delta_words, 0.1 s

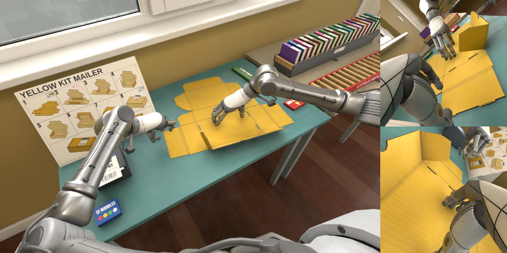R 127 634 595, -8 99 14, -97 -4 -23, 104, tips 9 -11 133, 25 108 136, 7 113 135, -11 113 131. L -138 603 500, 19 95 26, -82 30 -49, 24, tips 15 -23 122, 17 -79 123, 6 -47 80, -11 -43 71. Base. Camera 649, -5 75 66, 100 7 0

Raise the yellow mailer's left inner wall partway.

R right 3 down 18 near 3 tipnear 1 tipright 1 close 14t502512503i503490502m500500500r500500500 L down 4 away 1 tipaway 0 open 1t500500500i500500500m500500501r500499500 B500500500
